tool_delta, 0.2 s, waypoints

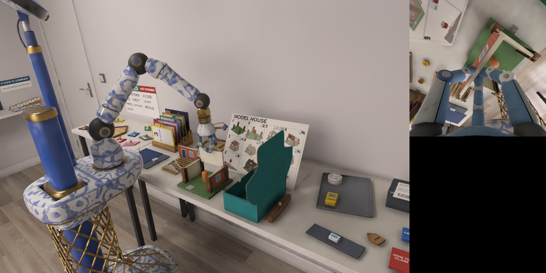R -37 588 1252, 5 100 5, -66 7 -75, 4, tips 0 -13 146, 7 6 144, -5 5 144. Base. Camera 1548, -4 38 92, 99 10 0

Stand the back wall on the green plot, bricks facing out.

R500500499500500500496t500512494i489492493m510492492 B500500500
